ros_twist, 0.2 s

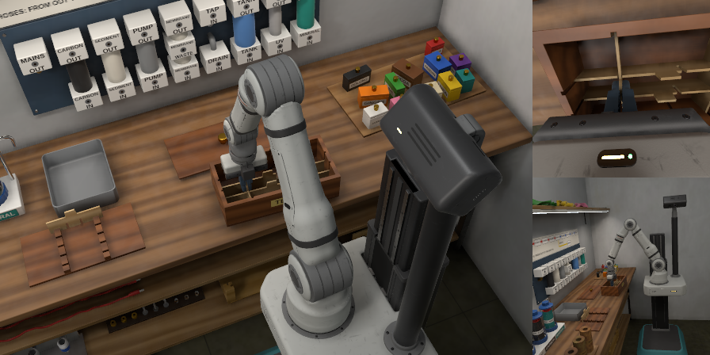R 77 -410 59, 0 1 -100, -100 8 0, 3. Base. Camera 404 638 1463, -21 -59 -78, -92 38 -3

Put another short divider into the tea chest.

twist: {linear: {x: 0.000, y: 0.000, z: 0.000}, angular: {x: 0.00, y: 0.00, z: 0.00}}
gripper: {position: 0.019}
cmd_vel: {linear: {x: 0.000, y: 0.000}, angular: {z: 0.00}}
